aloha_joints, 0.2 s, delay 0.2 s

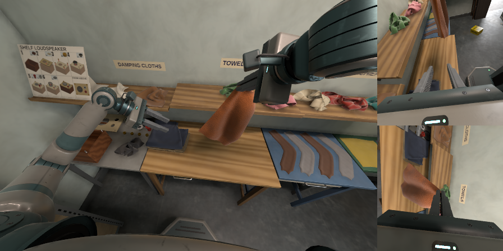R joints 113 41 -77 144 75 -95 14, 512 -124 1398, 73 15 -67, 68 -7 73, 3. L joints 34 46 -22 124 89 -80 -32, 524 156 1173, 17 -74 -66, -99 -13 -11, 46. Torso joints 889. Base. Camera 134 9 1613, 67 7 -74, 10 -100 0
[0.587, 0.799, -0.383, 2.164, 1.551, -1.396, -0.560, 0.36, 1.968, 0.708, -1.337, 2.515, 1.306, -1.650, 0.237, 0.02, 0.889, 0.000, 0.000, 0.000]

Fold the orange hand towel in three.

[0.705, 0.651, -0.437, 1.972, 1.777, -1.482, -0.621, 0.36, 1.968, 0.708, -1.337, 2.516, 1.307, -1.649, 0.235, 0.01, 0.889, 0.000, 0.000, 0.000]
